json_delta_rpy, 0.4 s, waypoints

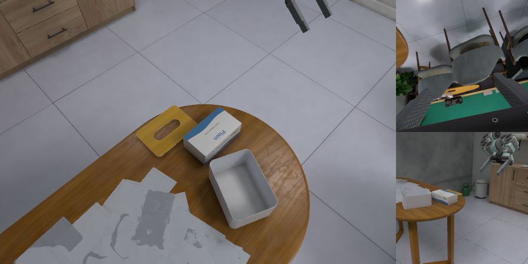R 613 297 314, 83 -6 -56, 7 100 0, 110. Camera 925 -554 896, -39 37 -84, 69 72 0

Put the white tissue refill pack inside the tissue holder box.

{"arm": {"position": {"x": 11.3, "y": -50.1, "z": -27.4}, "rotation": {"roll": 19.1, "pitch": 4.6, "yaw": -22.3}}}
